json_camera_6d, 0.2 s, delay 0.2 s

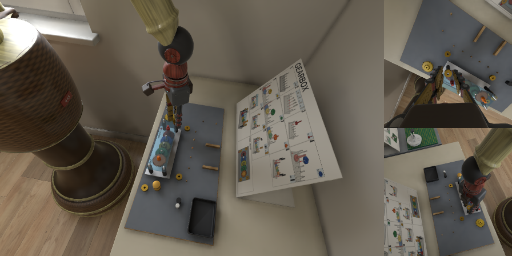R -57 -30 639, -7 57 82, 39 77 -50, 28. Base. Camera 606, 6 -57 -82
{"arm": {"position": [-0.057, -0.030, 0.639], "rotation": [0.917, -0.285, 0.280, 0.393, 0.770, -0.502], "gripper": 0.028}, "base": [0.000, 0.000, 0.000]}

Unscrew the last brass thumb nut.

{"arm": {"position": [-0.057, -0.030, 0.638], "rotation": [0.844, 0.469, -0.258, -0.532, 0.673, -0.515], "gripper": 0.028}, "base": [0.000, 0.000, 0.000]}
